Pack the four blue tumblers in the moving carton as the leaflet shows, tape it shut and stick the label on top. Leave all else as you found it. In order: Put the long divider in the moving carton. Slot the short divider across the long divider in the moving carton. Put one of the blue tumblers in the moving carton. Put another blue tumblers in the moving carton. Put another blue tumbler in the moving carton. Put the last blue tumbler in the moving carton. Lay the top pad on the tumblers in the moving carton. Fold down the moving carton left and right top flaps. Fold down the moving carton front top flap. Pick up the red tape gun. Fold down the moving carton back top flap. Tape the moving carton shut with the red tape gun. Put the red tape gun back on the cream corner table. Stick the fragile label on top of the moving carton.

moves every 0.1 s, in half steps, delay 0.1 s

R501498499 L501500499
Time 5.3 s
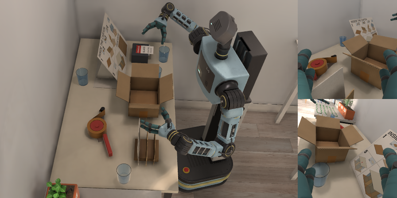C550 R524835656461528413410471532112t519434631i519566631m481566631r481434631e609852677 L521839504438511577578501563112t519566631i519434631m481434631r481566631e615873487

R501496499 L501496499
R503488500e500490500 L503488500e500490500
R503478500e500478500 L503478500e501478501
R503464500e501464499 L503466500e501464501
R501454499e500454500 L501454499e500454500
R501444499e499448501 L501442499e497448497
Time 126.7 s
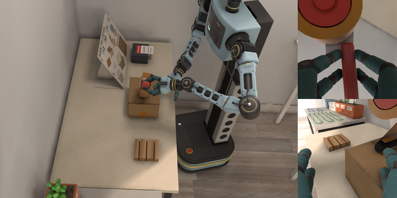C550 R541863568450525417414499552112t519434631i519566631m481567631r481434631e599834682 L512821538410535526496552415015t518516631i519485630m481487629r481518631e627789487

L499506428506500500500
Rm500497501 L499510439513498501500
L499512445518498501500i501538475m501534478r501458469
L501520449521500501500
L501524452521500501500
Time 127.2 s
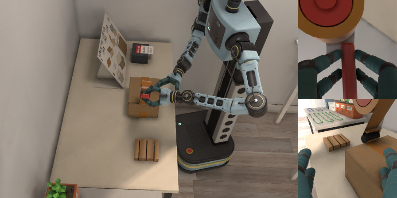C550 R541863568450525418414498552112t519434631i519566631m481567631r481434631e599834682 L512824523410532530496562422015t518516630i519485630m481484630r481515630e631783485

Rm500497501 L500526456521500501500t500473486i501538475m501539474r501461472
L500530459521498501500
L500536467521498501500
L500542476521498501500t501474487i501539474m501539474r501462473
Rm500496501 L501542484523500499500
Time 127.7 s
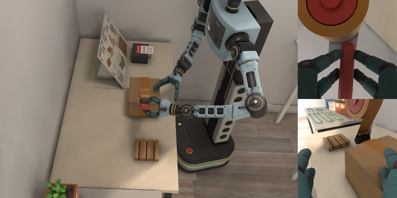C550 R541863568449526418415498552112t519434631i519566631m481567631r481434631e599834682 L511832514410527534496574432015t518516630i519485631m481484631r481515629e631787486

L501538490524500500500
L501532499527500500500
Rm500496502 L502530504525500499500
L502528507517500499500
L502524513
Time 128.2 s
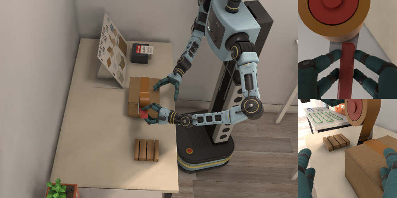C550 R541863568449526418415498552112t519434631i519566631m481567631r481434631e599834682 L511839513410521538497583445015t518516630i519485631m481483631r481514629e629792488

L501506525494500500500i501539474m501540473r501463474
L502486540483500501500
Rm500495502 L502472548477500501500
L503468552476500500500i501539473m501541472r501464475
L502470548479500499500
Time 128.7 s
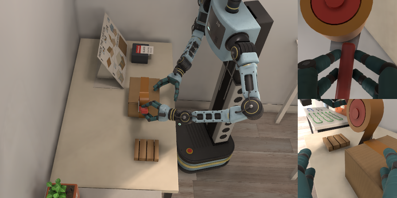C550 R541863568449526418415498552112t519434631i519566631m481566631r481434631e599834682 L512838520410526535497575434015t518516630i519485631m481482631r481513629e630794489

L500472541483500501500
Rm500495502 L501482528
L502490518499500501500
L502494510
Lr501465476
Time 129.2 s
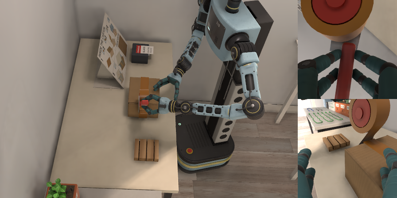C550 R541863568449526418415498552112t519434631i519566631m481566631r481434631e599834682 L512835524410530532496568427015t518516630i519485631m481482631r481513629e631793489

hold
Rt500506500i500494500m500491501r500506500 L500496506
Rt500512500i500488500m500487500r500512500 L500488497
Rt500511500i500488500r500512500 L499480486
Rt500511500i500489500m500486501r500511500 L500472467508494500500
R504502501t500511500i500489500m500484502r500511500 L500476453511488497500m500542470
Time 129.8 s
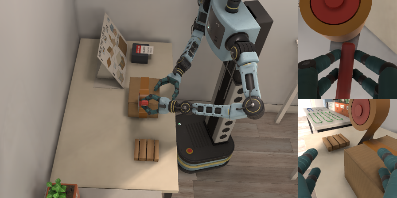C550 R540864568449525418415498552091t519446631i519554631m481562629r481446631e599834682 L511833521410529532497569428015t518516630i519484631m481482631r481514629e631790488

R506490503t500511500i500489500m500484502r500511500 L496496445517472494500
R503474503498502496500t500511500i500489500m500484502r500511500 L491518445521458489500
R499446510500508494500t500511500i500489500m500486501r500511500e472494521 L489538444526446483500
R494422521504516493500t500511500i500489500m500488500r500511500 L488544445528440479500e501572537
R486406544508532488500t500511500i500489500m500489500r500511500 L491544448530440476500e491566536
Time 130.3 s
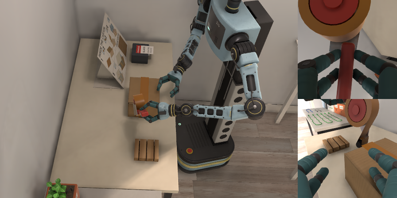C550 R540856569447528420417500556059t519464632i519539632m481543631r481462631e595833686 L509838508407536508525578442015t518516630i519485631m481483631r481514629e633799492

R478400562513546483500t500512500i500489500m500489500r500512500 L497540453533440473500e483556530
R465400574513550477500t500512500i500488500m500488500r500512500 L507536463534444469500
R449404576510544471500t500512500i500487500m500488500r500513500 L512530470534446466500
R431416578504530466500t500506500i500492500m500488500r500508500 L516528477537450463500
R417432578499518463500t500504500i500493500m500488500r500506500 L518526481538452462500
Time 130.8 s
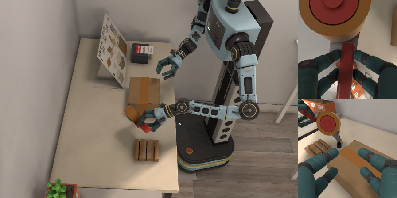C550 R531835585432545442439509579026t519480632i519522632m481527631r481478632e596833685 L510847498421559481562576481015t518516630i519484631m481483631r481514629e628808497

R413456583487512458500t500504499i500494499m500496499r500505499e440488521 L519524485541452462500
R417482592478514453500t500509497i500487496m500490497r500512496 L521526489542454463500
R434516600468520452500t500500499i500499500m500497500r500502500 L525528493545456466500i500540472r500464477
R453546604464526453500t500498500 L528532499550458470500
R467564598463530458500 L531536504553458475500
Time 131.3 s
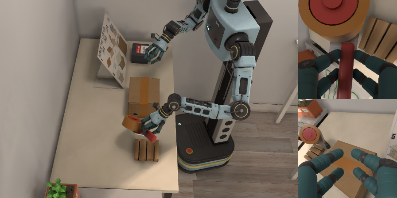C550 R514834605443557441458542580015t519484630i519516631m481518631r481484630e591830694 L515855494449584482580554528015t518516630i519484631m481483631r481514629e619811499

R475564589466528460500t500498501 L532542510556460478500
R481552567473522470500i500501500e534482534 L532548516557460482500
R488536546482516481500r500499500e518486522 L532550519559462486500
R494520524491510489500e509494511 L530548520558464491500
Re504498501 L529544519553468492500
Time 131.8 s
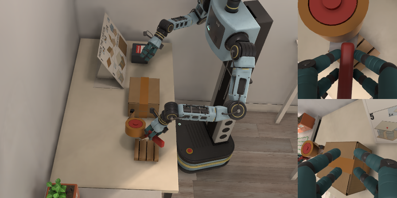C550 R510844619446557438481564575020t519482631i519518631m481518631r481482631e598826701 L522866498465593509570520568015t518515630i519484631m481483630r481514629e617815503

L525534515541474494500
L517522511528484496500t500475488i500541471
L510510507514492499500
hold
hold
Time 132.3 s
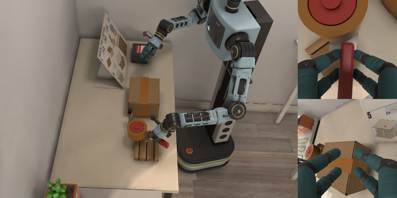C550 R510845619446557438483564575020t519482631i519518631m481518631r481482631e598826701 L525872500467591524562502579015t518515630i519484631m481483630r481514630e618817506

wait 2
L501496501502500504500
B501503497
B503511487
L503496500500500503500 B507522473
B511533460
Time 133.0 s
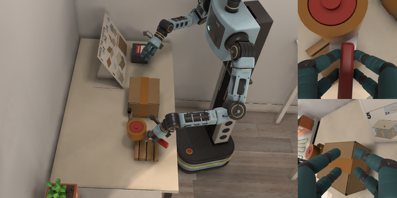C550 R510845620445557439484564575020t519482631i519518631m481518631r481482631e602826697 L522871501466591524563503577015t518515630i519484631m481483630r481514630e614817501

R501498493501500501500 B515542449
B518549440
B520554433
B521557430
R501500501 Li500541470r500464477 B521558429
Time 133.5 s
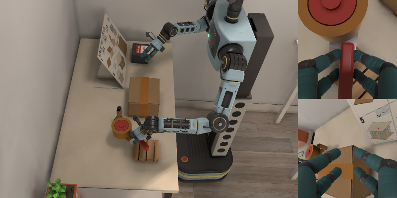C550 R510844617433557453501564577020t519482631i519518631m481518631r481482631e617826673 L496872498473591531579503562015t518515630i519484631m481483630r481514630e584817479

B520556431
B519551437
B516544445
B513536455
B509526467
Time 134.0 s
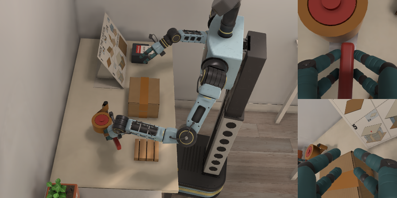C550 R509845615424557471519564575020t519482631i519518631m481518631r481482631e626826646 L467872503481591537591502541015t518515630i519484631m481483630r481514630e550817465

B505515482
hold
hold
hold
hold
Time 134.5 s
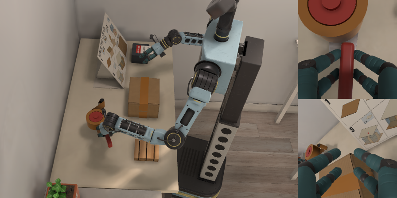C550 R509845616422557474522564574020t519482631i519518631m481518631r481482631e627826642 L462872506482591537593503537015t518515630i519484631m481483630r481514630e545817463

hold
hold
hold
hold
Li500542469r500465478
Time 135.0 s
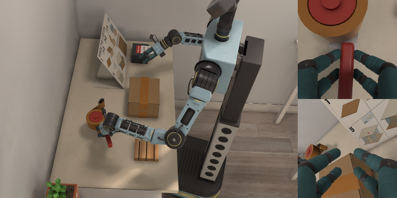C550 R509845615422557474522564574020t519482631i519518631m481518631r481482631e627826642 L462872505482591537593503537015t518515630i519484631m481483630r481514630e545817463

hold
hold
L503508500503500503500
L503524500504500504500
L501552499507500507500
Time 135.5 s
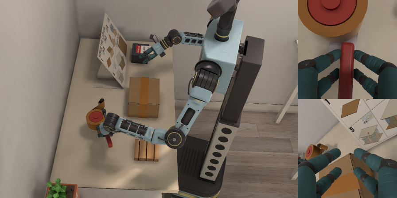C550 R509845616422557474522564574020t519482631i519518631m481518631r481482631e627826642 L462874505482591538593503537015t518515630i519484631m481483630r481515630e546818463

L501574499509500508500
L501582499
L503576500
L503558500
L504538501
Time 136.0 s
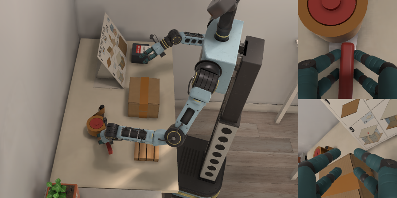C550 R509845616422557474522564574020t519482631i519518631m481518631r481482631e627826642 L462889505480589541593504537015t518515630i519484631m481484630r481515630e546821468

L503518500
hold
L503500500
hold
hold
L501498499
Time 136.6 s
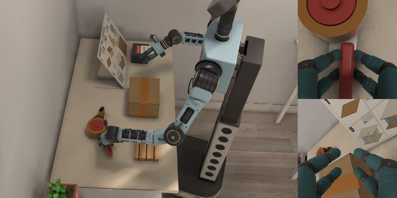C550 R509845616422557474522564574020t519482631i519518631m481518631r481482631e626826642 L462893505479589541593504537015t518515630i519484631m481484630r481515630e545822470

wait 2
L503498500
L503498500500500500500t501478490i500539472m500538475r500467482
Lt500490497i500520491m500519492r500484494
L501500501t500501500i500499500m500499500r500501500
Lt500502500i500497500m500497500r500502500
Lt500504500i500496500m500496500r500504500
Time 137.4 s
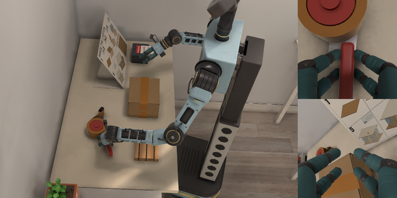C550 R509845616422557474522564574020t519482631i519518631m481518631r481482631e627826642 L462893505480589541593504538019t518517631i519482632m481482631r481517630e545822470

L503500500t500508500i500491499m500492500r500509500
Lt500508500i500491499m500492500r500509500
Li500494499m500495500r500506500
Li500498500r500503501
R506502505504498501500 L501490501
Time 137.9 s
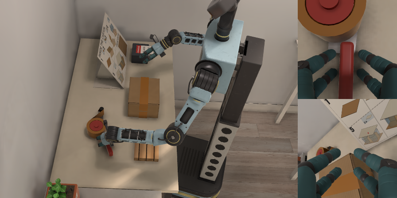C550 R509845616422557474522564574020t519482631i519518631m481518631r481482631e626826642 L462893505479589541593504537036t518526631i519473631m481474631r481525630e545822470

R509506511511494502500 L501478501i500501500
R516512523526488505500 L503454503
R523520537540484510500 L503430503501498501500
R530528550553478514500 L509410517507490507500
R535532557560474515500 L515400533516478512500
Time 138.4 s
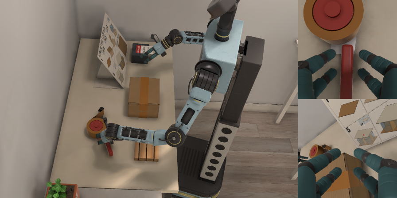C550 R512847620422559478514550585020t519482631i519518631m481518631r481482631e631821648 L462884505478589541592505538036t518526631i519474631m481474631r481526631e548821466

R538534559564472513500 L520398554525466517500
R538534562564474513500e531448543 L524398566530456520500
R535534562566474514500 L525400573533452523500
R535534562566474514500 L527400574535450524500
R534534564566472514500 L527404571533452523500
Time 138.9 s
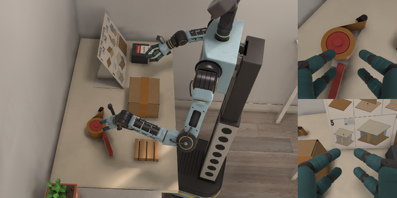C550 R520855634419558491491503600020t519482631i519518631m481518631r481482631e639810656 L466862518454575547576507564036t518526631i519474631m481474631r481526631e564825465

R535536565564472513500 L524410566532454521500
R535534565564472513500 L518428552525464517500
R535534565564474513500 L513450536517474513500
R534534567566474514500 L506472520512486508500
R534536567566474514500
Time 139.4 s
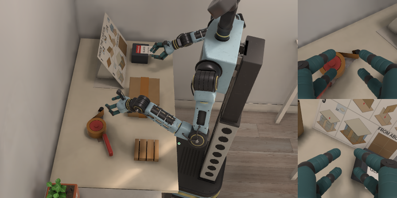C550 R527863649414552501473454584020t519482631i519518631m481518631r481482631e645805656 L470845530432559543554501584036t518526631i519474631m481474631r481526631e576831477

R534534567566474514500 L503496500501498501500
R534534567564474513500 L501498499
R534534569564474513500
R534534572566474514500
R532534571564474513500
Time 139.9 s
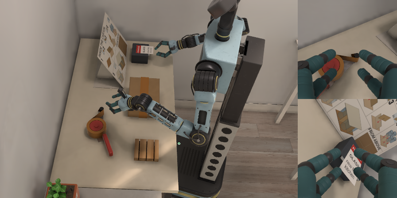C550 R535870665409540505466417544020t519482631i519518631m481518631r481482631e649809647 L470844531430557543553501585036t518526631i519474631m481474631r481526631e576831478

R531532564560476512500
R525524553547482511500
R518518536534488507500e483528474
R511510521519494504500e490518485
hold
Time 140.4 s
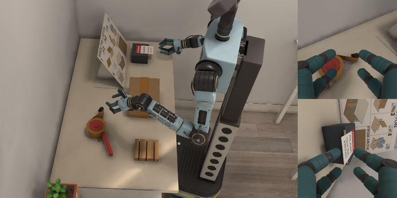C550 R540876677405531504469405504020t519482631i519518631m481518631r481482631e645816640 L470844531430557543553501585036t518526631i519474631m481474631r481526631e576831478

R501500501503500500500
hold
R501498499500500500500
hold
hold
R496504499
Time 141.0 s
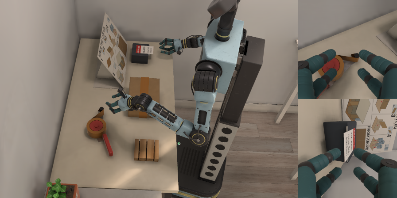C550 R541877678405531504469405502020t519482631i519518631m481518631r481482631e645817640 L470844531430557543553501585036t518526631i519474631m481474631r481526631e576831478

R489510498
R476520497
R462528494
R453528495
R449520496
